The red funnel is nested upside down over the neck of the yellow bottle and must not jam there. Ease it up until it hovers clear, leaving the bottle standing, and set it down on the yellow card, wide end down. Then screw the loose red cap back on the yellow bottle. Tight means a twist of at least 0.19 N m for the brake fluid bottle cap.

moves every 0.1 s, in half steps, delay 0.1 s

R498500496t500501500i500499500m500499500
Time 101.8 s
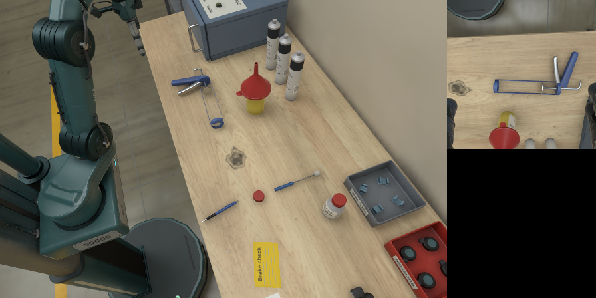C558 R426625423500600500467500594106t500437622i510562623m490562623e408587371

R506502497500498498500t500509500i500491500m500491500
R518504498502496496500t500512500i500488500m500488500
R538510498505492492500t500511500i500489500m500489500
R560514498505488486500t500509499i500490499m500490499
R579520498506484484500t500507499i500489499m500489499
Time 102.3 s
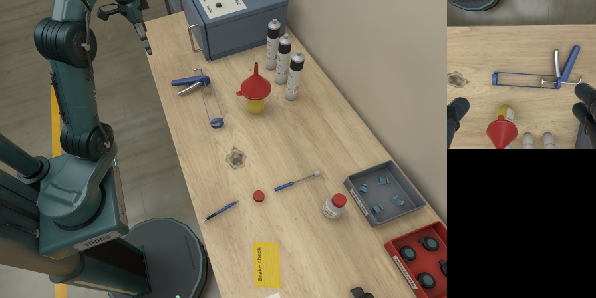C558 R434627423506600502461500592084t500450623i510549624m490549624e411587370

R593524499508482483500t500506500i500489500m500489500
R598526501510482483500t500506500i500488500m500488500
R600524500510482483500t500507500i500488500m500488500
R600524500512482483500t500507500i500488500m500488500
R599526499512482483500t500508500i500495500m500495500
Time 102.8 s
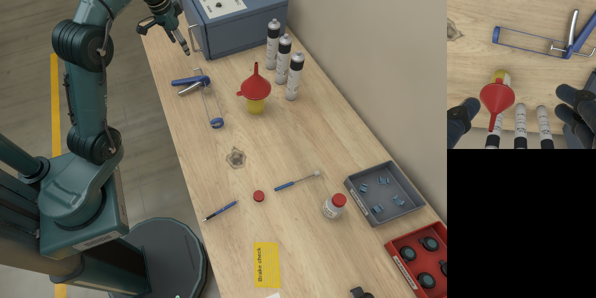C558 R461635424519597512446500584058t500459622i510532623m490532623e421588367

R599526499512482483500t500508500i500495500m500495500
R599524499513482485500t500508500
R600526502513482485500t500502500i500499500m500499500
R600528502513482485500t500510499i500491499m500491499
R594532505511486489500t500504500i500499500m500499500
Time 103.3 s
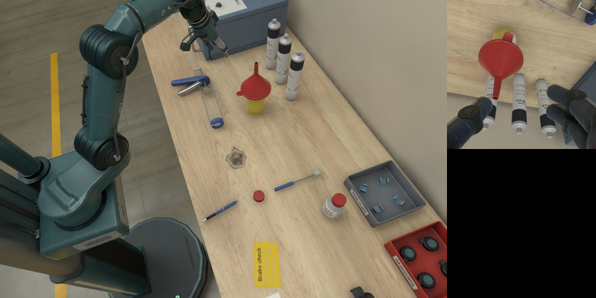C558 R489642425529592526433500574044t500468622i510527623m490527623e435593365

R587538510507492493500t500511498i500492499m500492499
R574544519505496494500t500501500i500503500m500503500
R558546524t500499500
R540540522
R525530514
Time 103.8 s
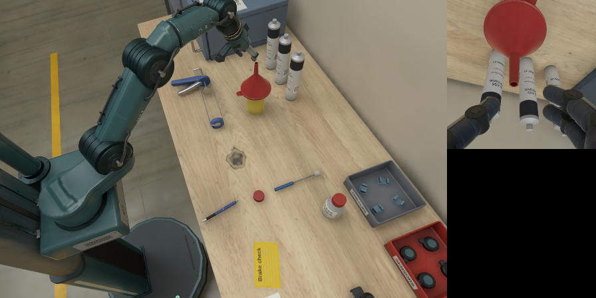C558 R508654430531590530430500571038t500473622i510526623m490526623e449608372

R509516507
R500504500
hold
hold
hold
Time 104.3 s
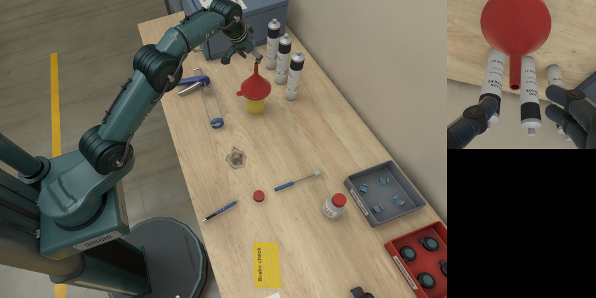C558 R510656431531590531430500571040t500472622i510527623m490527623e451611373

hold
hold
R497498494
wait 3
R503506494t500504500i500496500m500496500
R507516493
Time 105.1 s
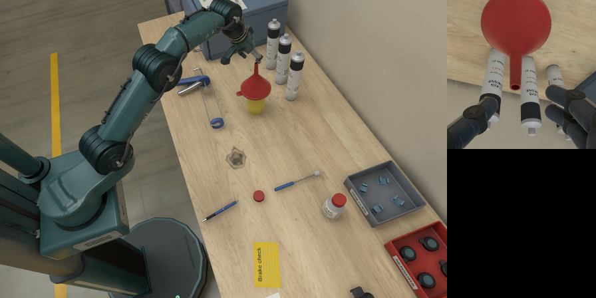C558 R510656431531590531430500571040t500472622i510527623m490527623e451611372

R511528493t500504500i500496500m500496500
R510538497t500504500i500496500m500496500
R508544501t500504500i500496500m500496500
R506542503t500504500i500496500m500496500
R504534500t500504500i500496500m500496500
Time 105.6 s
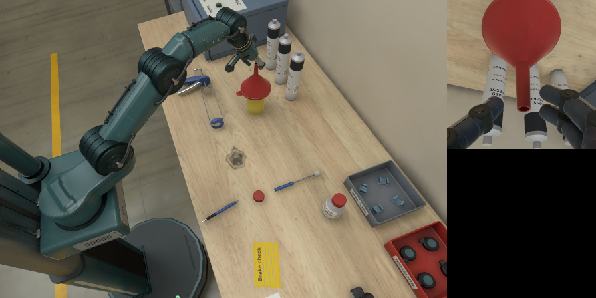C558 R513666431531590530430500571027t500479622i510521623m490521623e453615373

R502524498t500504500i500496500m500496500
R498512498t500504500i500496500m500496500
Rt500504500i500496500m500496500
Rt500504500i500496500m500496500
Rt500504500i500496500m500496500
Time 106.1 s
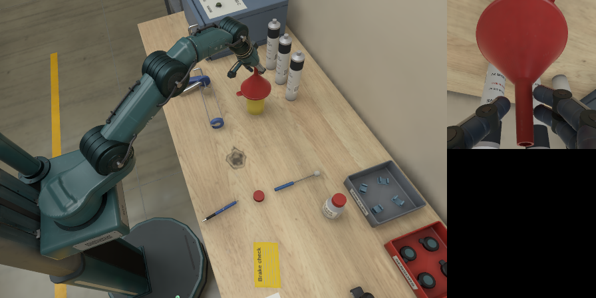C558 R513671432531590531430500571016t500484622i510515623m490515623e454616374

R498498496t500504500i500496500m500496500
Rt500504500i500498500m500496500
Rt500499500i500501500m500496500
Rt500503499i500497499m500498499
Rt500509496i500492497m500494497
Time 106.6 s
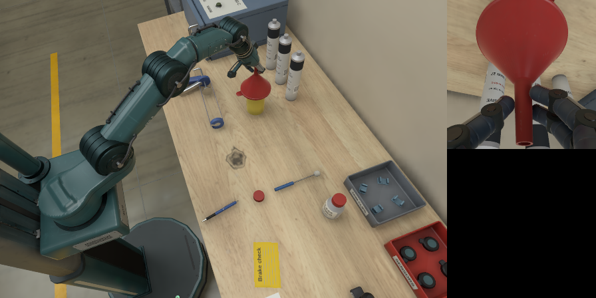C558 R513671432531590531430500571012t500486622i510514623m490512623e454617374

Rt500512495m500494497
R496496496t500510496
R496490496m500493498
R497484494t500509496m500493497
R495478491i500493498
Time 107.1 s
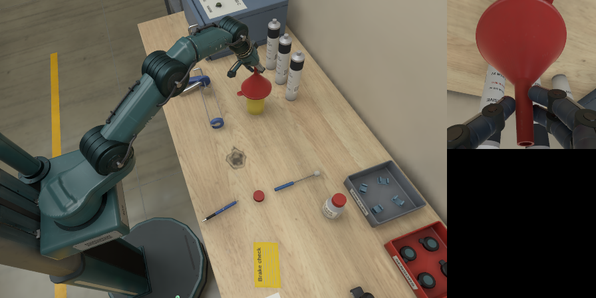C558 R513670432531590531430500571009t500488622i510512623m490512623e454616373

R493474491t500510496i500492498m500492497
R491466491i500492497
R489458489
R487446485t500511496i500492497m500491497
R487440485t500511495
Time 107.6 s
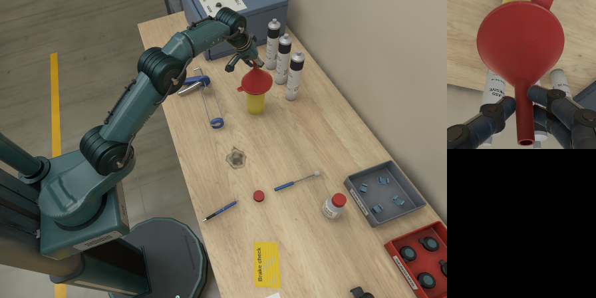C558 R512661430531590531430500571008t500488622i510512623m490512623e452611372

R487442485
R489450487t500512495i500492497
R491462489i500491497m500490496
R493474491
R495486491
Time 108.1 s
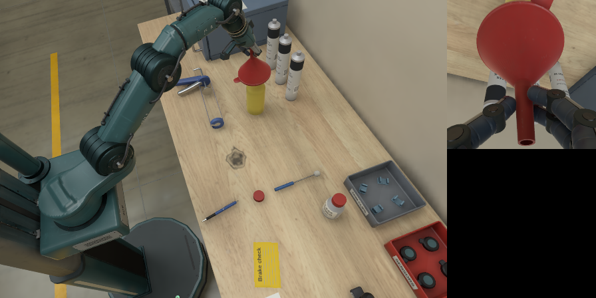C558 R509648428531590531430500571008t500489622i510512623m490512623e451608370

Rt500512494i500490496m500489496
hold
Rt500513494
hold
R498498482
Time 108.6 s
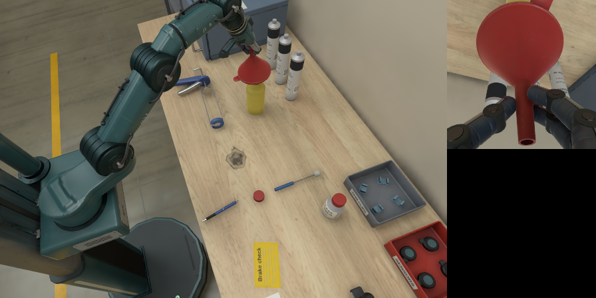C558 R509647427531590531430500571008t500489622i510512623m490512623e451608370

R497498464
R498498438e480448460
R500498416e477444450
R500500400500506500500
R501506388500512502500
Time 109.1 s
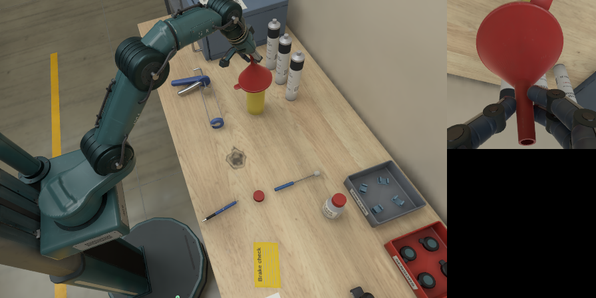C558 R509647413532590531430500571008t500489622i510512623m490512623e445594357

R501512386498518504500
R503516388498526504500
R501522390498530504500
R501526390496532504500
R501528390496532504500
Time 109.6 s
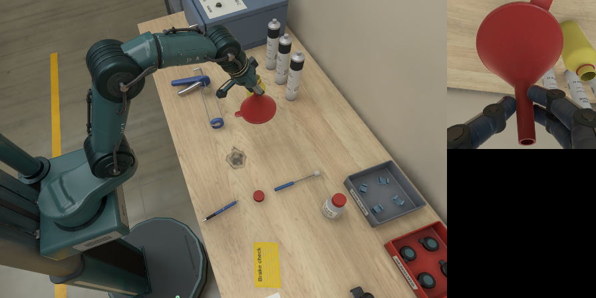C558 R510651386535590524445499583008t500489622i510512623m490512623e440587346

R500530392498532504500
R502530392498534504500
R502528392498534504500
R502528392500532502500
R500530392500532502500
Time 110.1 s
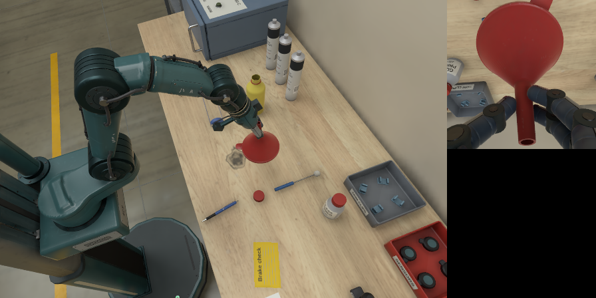C558 R510660354538592510476500597008t500489622i510512623m490512623e438584334

R501528390498532504500e510504477
R503528390498532504500e516506477
R502530394500534504500
R502530392500534504500
R503528390500532502500
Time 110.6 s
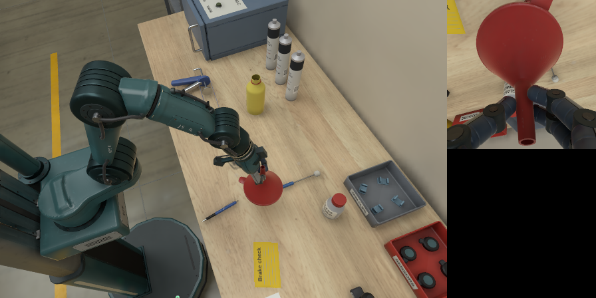C558 R511667327537593499504500600008t500489622i510512623m490511623e441585328

R503528390500530502500
R503528390500526502500
R502532394500520502500
R500544400500514502500
R501558410500508500500
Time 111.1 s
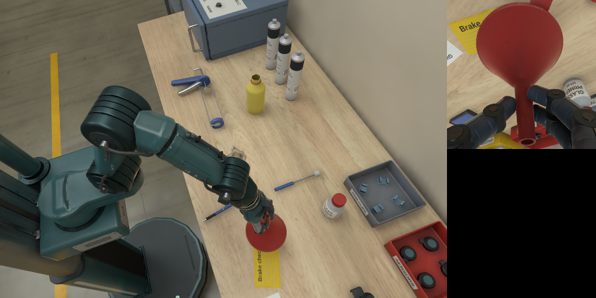C558 R511677295532594490530500595008t500489622i510512623m490512623e451589312

R500572434
R500578460
R498566482
R497550494
R496534500
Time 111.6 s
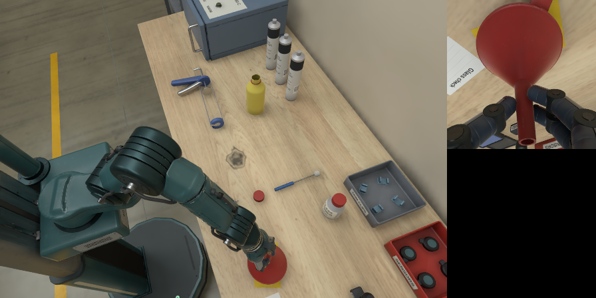C558 R512696282532594489532500595008t500489622i510512623m490512623e462597301

R498520500
R498508500t500512495m500488495
hold
hold
hold
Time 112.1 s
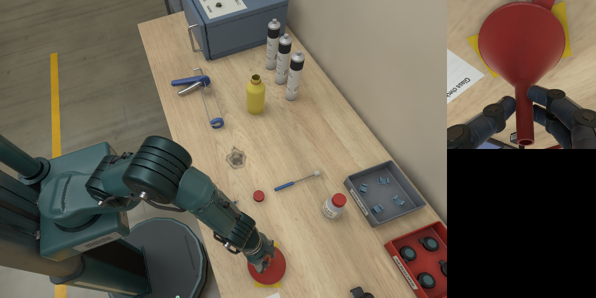C558 R512700282532594489532500595008t500489622i510511623m490511623e463599300

hold
R498500502
R498500504
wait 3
Rt500506497i500495498m500494498
Rt500500501i500499500m500499500
Rt500498500i500502500m500502500
Rt500498500i500503500m500503500
Rt500497499i500504500m500504500
R498496498t500492500i500508500m500508500
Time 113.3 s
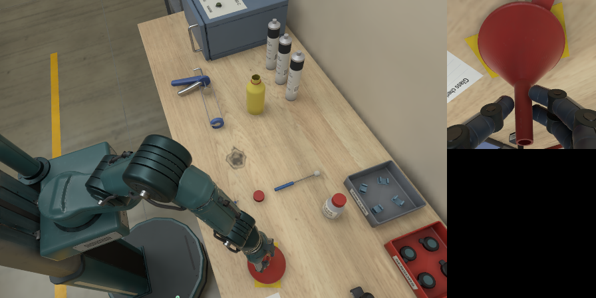C558 R512700283532594489532500595013t500486622i510514623m490513623e463599300

R498484498t500484500i500516500m500516500
R498468500t500481500i500519500m500519500
R498446500500498500500t500485500
R497428508500496500500
R495436536500492498500
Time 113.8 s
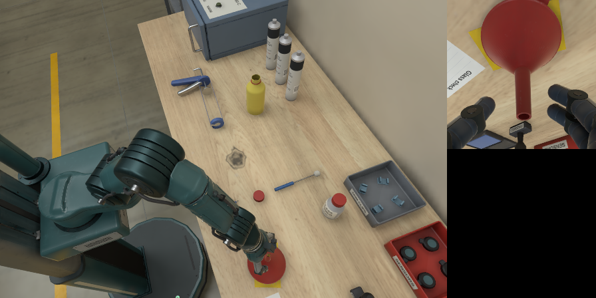C558 R512691283532594490531500595051t500467622i510532623m490532623e457593303

R493456570498486498500
R495480594498480498500
R494500604500476496500
R494514604500476496500
R492526602500476496500
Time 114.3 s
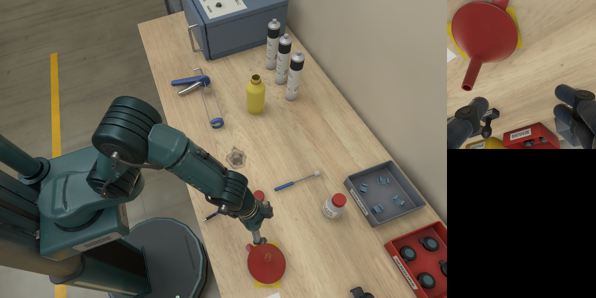C558 R511684305536593494515500599055t500465622i510535623m490534623e452589317

R492536600500476496500
R493544594500476496500
R494556582500476496500
R495564570500476496500
R498570546502478496500
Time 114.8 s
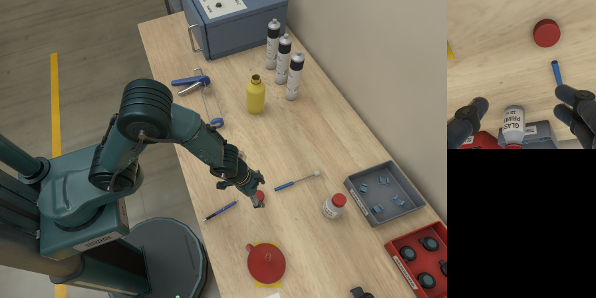C558 R510697330540592502493501600055t500464622i510535623m490534623e461595327

R498572526502478496500
R497560510502482496500
R496540502502488498500
R498520498
hold
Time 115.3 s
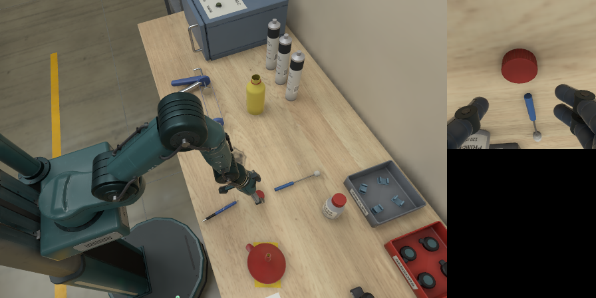C558 R510712336541591509477500597055t500464622i510535623m490534623e471606327

hold
R498498498
hold
hold
hold
R498498496
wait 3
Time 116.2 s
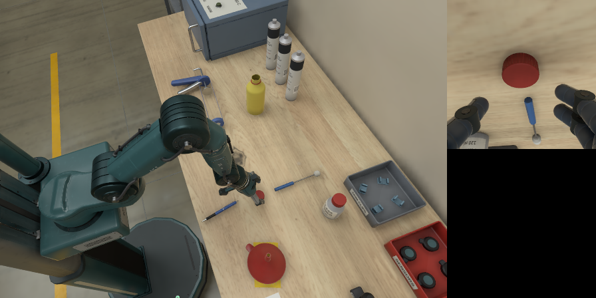C558 R510712336541591510477500597055t500464622i510535623m490534623e471606327

R500508496t500501500i500499500m500499500
R500518496t500511499i500492500m500492500
R500528496t500503500i500497500m500497500
R500532498t500509499i500493500m500493500
R498528498t500520495i500484497m500484497
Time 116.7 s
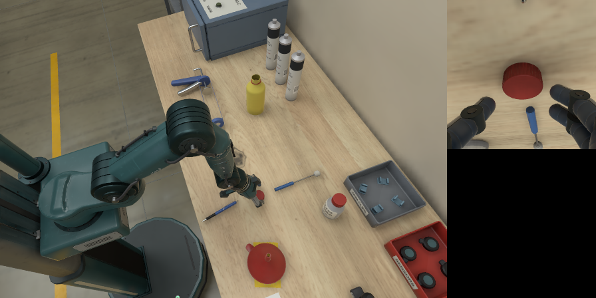C558 R510717335541591510477500597045t500470622i510530623m490530623e473609327

R498520498t500505500i500495500m500495500
R498510498t500503501i500496500m500496500
Rt500506499i500494499m500496500
R498504498t500521492i500484496m500484496
Rt500532483i500475491m500474491
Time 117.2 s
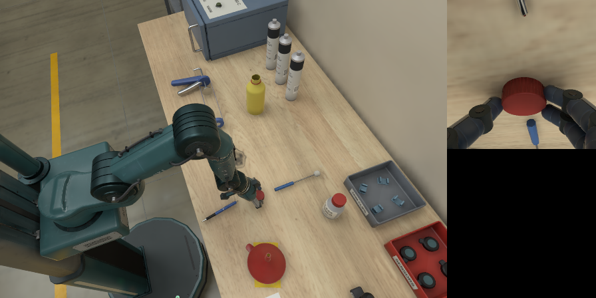C558 R510721335541591510477500597030t500478621i510524622m490523623e476613327

Rt500533481i500474490m500473489
Ri500473490m500472489
Rt500532482
hold
Rt500531483i500472489m500473490
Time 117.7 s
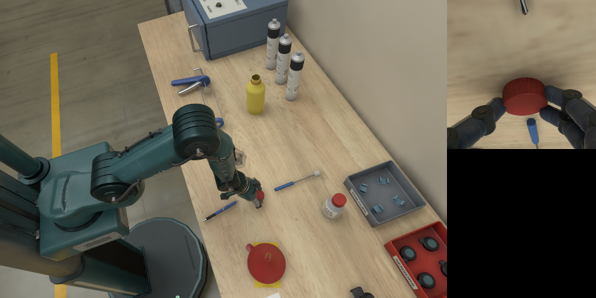C558 R510721335542590510477500597027t500481620i510524623m490522622e475613327

hold
R498502498
R498490500
R498478502
R498470502i500470488m500478491
R498468502
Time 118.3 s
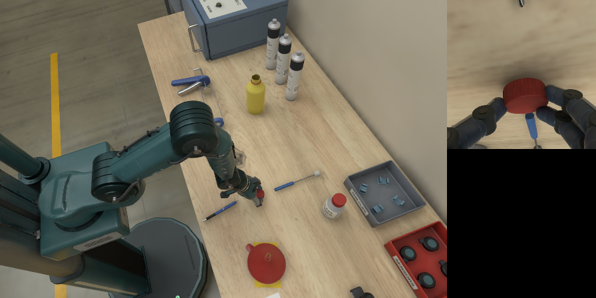C558 R510717336541591510477500597025t500481620i510524623m490519622e473609328

R496478500
hold
hold
hold
hold
Re499502492
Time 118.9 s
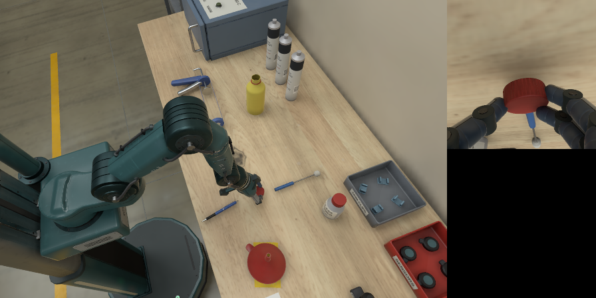C558 R510714336541591510477500597025t500482620i510524623m490519622e472607327

hold
Re497504490
hold
Re495504489
R500494500
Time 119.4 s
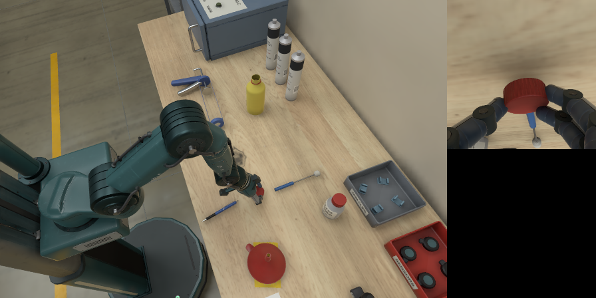C558 R510714336541591509477500597025t500482620i510525623m490519622e471607326

R498480498
R498462500
R498440500
R498420498
R498406498500498500500
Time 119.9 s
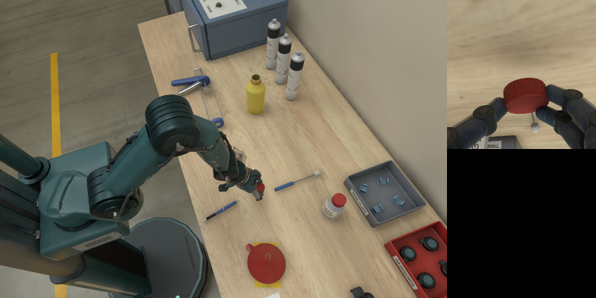C558 R510701336541591510477500597025t500482620i510525623m490518622e464598323

R500396498500494500500t500529484i500469486
R500392500500488500500
R499398508500484500500e427462503
R499412530500480500500e443476513
R500436558500476500500
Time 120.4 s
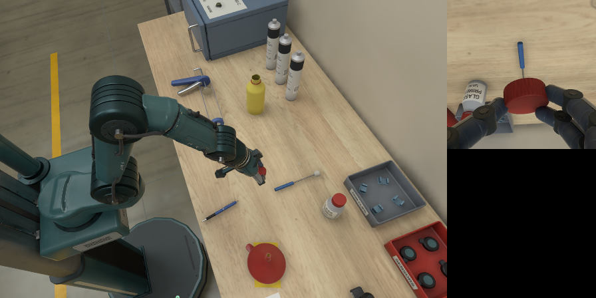C558 R510674340540591515466499594025t500482620i510525623m490518622e445585322

R502468579498474500500
R503490591500474500500
R503500597500474500500
R503500597500474500500
R501500597502474498500
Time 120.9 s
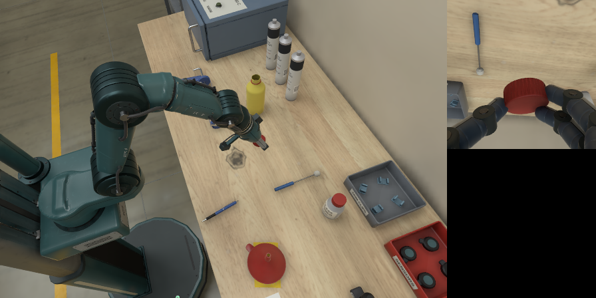C558 R512671365534591523444500583025t500482620i510525623m490518622e447587333

R501500595502474498500
R503500593502474500500
R503500595502474500500
R503498595500474498500
R501498595500474498500
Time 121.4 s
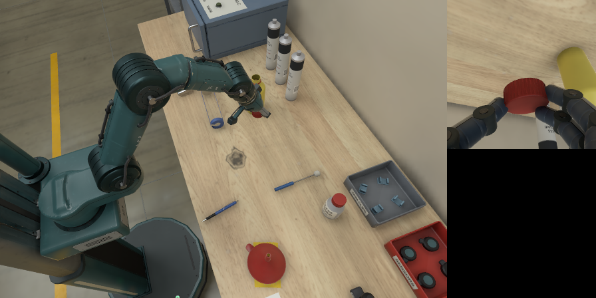C558 R513671392528591531425500566025t500482620i510525623m490518622e453594345

R501500593502474500500
R503500595502474500500
R503500595502474498500
R503500591502478498500
R502498581502482498500
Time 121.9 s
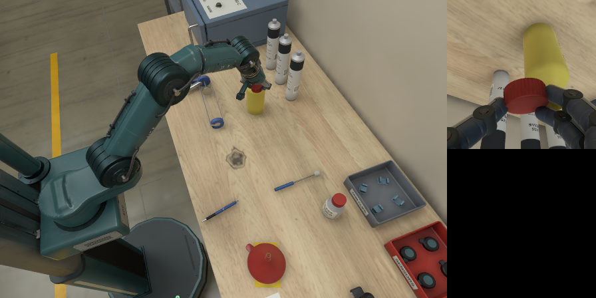C558 R514672418519591537412500547025t500482620i510525623m490518622e459609361

R503496571502486498500
R501496552502490498500
R497498532502494498500
R497498512
hold
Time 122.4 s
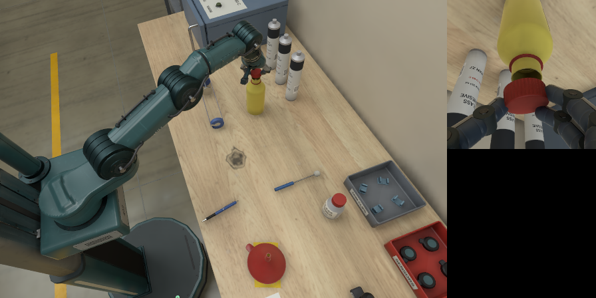C558 R514672431517591539408500539025t500482620i510525623m490518622e461627371

hold
hold
hold
hold
R498504498508496503500
R500510498515494508500e509496487
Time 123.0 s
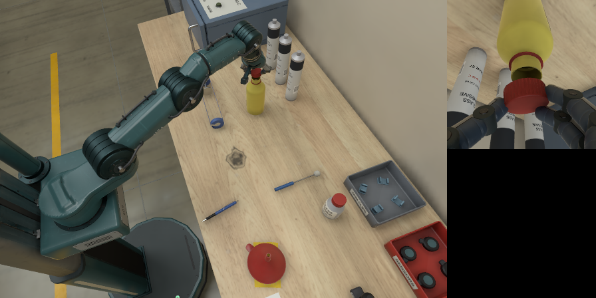C558 R514672431517590539408500539025t500482620i510525623m490518622e461627371

R500514496521494508500t500529485i500468486e512482483
R498514498519494508500e508484481
R496506496512496505500
R496500496
R496500496
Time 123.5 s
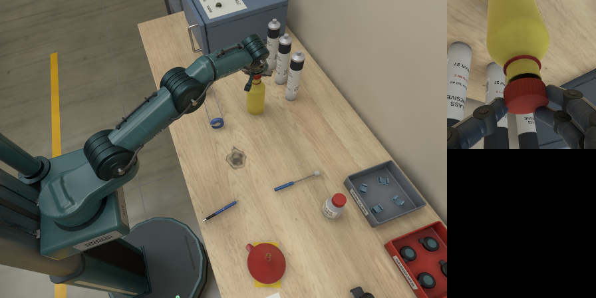C558 R515675432509585553407489534025t500482620i510525623m490518622e463624367

hold
hold
R495500493
R495502493
R494506495500500500500
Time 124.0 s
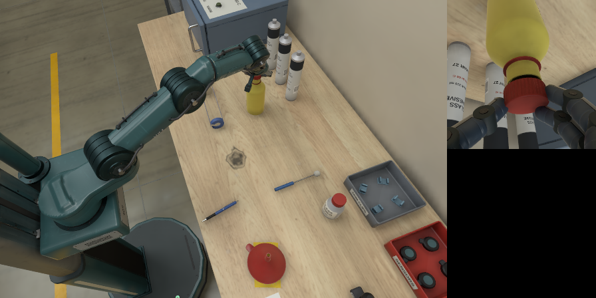C558 R515675432509585553407489534025t500482620i510525623m490518622e463624366

R496512496
R496514498
R496512498
R498512498500500500500
R498510498
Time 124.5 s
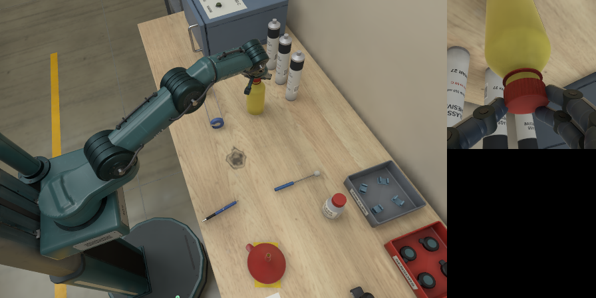C558 R514679432509585552407489534025t500482620i510525623m490518622e463624367

R496510498
hold
hold
hold
R498510500498508500500
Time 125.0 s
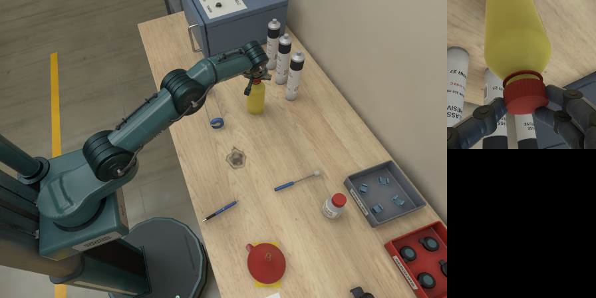C558 R514679432509584553407488534025t500482620i510525623m490517622e464626367

R498510500498520500500
R496512498498536500500
R494512497498552500500
R494512497498560500500
R494512499498564500500
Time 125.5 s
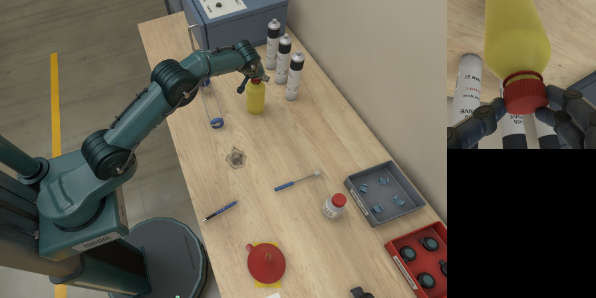C558 R514679432524584548422488561025t500482620i510524623m490518622e457615370

R494512499498566500500
R496512500498566500500
R496512498498566500500
R496512498498566502500
R498512498498564502500
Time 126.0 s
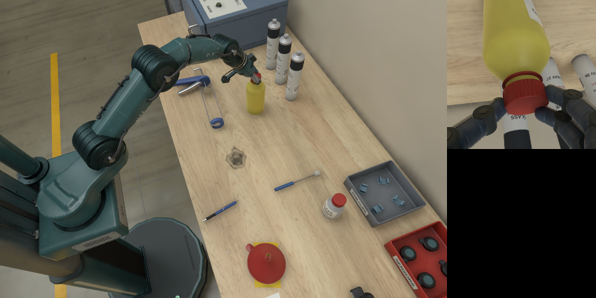C558 R513679432545584529464487592025t500482620i510524623m490518622e448614377

R498512498498560500500
R498512498498546500500
R498512496496530500500
R501512494498516502500
R501512494498506502500t500528486i500468485m500480492
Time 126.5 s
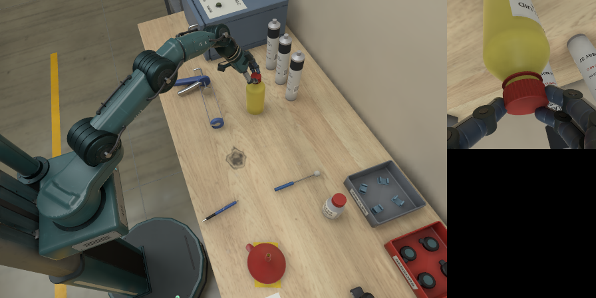C558 R513679432554584506509488599025t500482620i510524623m490518622e445626385

hold
hold
R499506494t500522490i500475490m500485495
R496502496t500508498i500491498m500495499
R498500496t500499500i500501500m500501500
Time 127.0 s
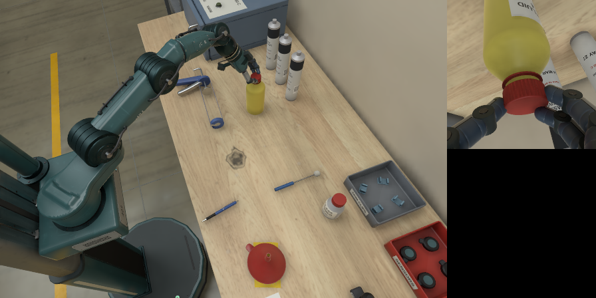C558 R513679432553584505510488599025t500481620i510524623m490517622e445626386

R497498494t500498500i500502500m500502500
R497498494t500497500i500503500m500504500
Rt500496500i500503500m500505500
Rt500491501i500507500m500512501
R496496496500498500500t500491501i500507500m500515501
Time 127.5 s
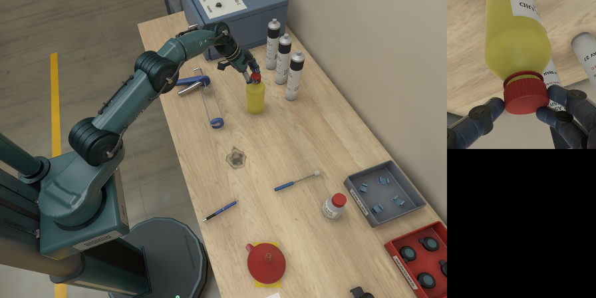C558 R513679432553585504510489599033t500477621i510529623m490520621e444625385

R496496496500488500500t500493501i500506500m500516501
R498498496498474500500i500503500m500514501
R501498494496450500500m500512501e502466480
R501498494496430500500i500499500
R501500494494418499500i500496500m500507501
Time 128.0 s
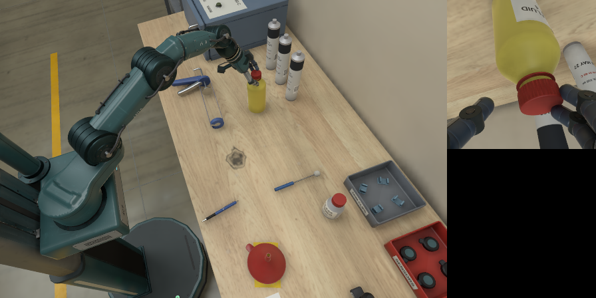C558 R513679432550585517482491598052t500469622i510539623m490533622e445617381

R505502492492414499500i500495500
R505504492492414497500i500493500m500504501
R503504494494412497500i500492500
R500506496494414497500i500491500m500503501
R500508498494420495500t500504500i500498500
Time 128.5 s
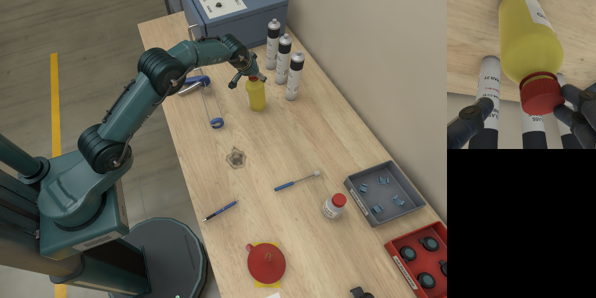C558 R514678432527586544418497557052t500469622i510538623m490533623e457616369

R498508498496438496500i500501500m500502501
R498508498498460498500t500505501m500501501
R496510496498480500500t500504501
Rt500505500i500500499
R496508496t500506500i500500499
